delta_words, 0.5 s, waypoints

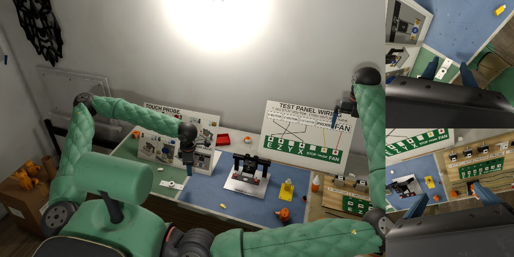R 576 714 928, 0 100 0, 92 0 -39, 110. L -58 954 980, 1 100 0, -5 0 -100, 52. Base. Camera 1078, -3 60 80, 100 5 0

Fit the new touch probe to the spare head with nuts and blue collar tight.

R left 1 up 1 L left 91 down 49 away 12 cw 13
